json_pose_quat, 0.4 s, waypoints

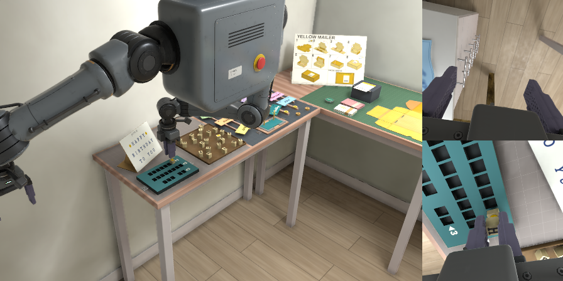R 374 -99 68, 0 -1 -100, 99 -11 0, 18. L 338 526 185, 0 0 -100, 0 -100 0, 94. Base. Camera -710 743 977, 60 -60 -53, -71 -71 0
{"right": {"position": [0.374, -0.099, 0.068], "rotation": [0.001, 0.746, 0.666, -0.004], "gripper": 0.018}, "left": {"position": [0.338, 0.526, 0.185], "rotation": [0.000, -1.000, 0.000, 0.000], "gripper": 0.094}, "base": [0.000, 0.000, 0.000]}

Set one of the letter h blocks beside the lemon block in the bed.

{"right": {"position": [0.374, -0.081, 0.050], "rotation": [-0.002, 0.709, 0.705, -0.001], "gripper": 0.000}}
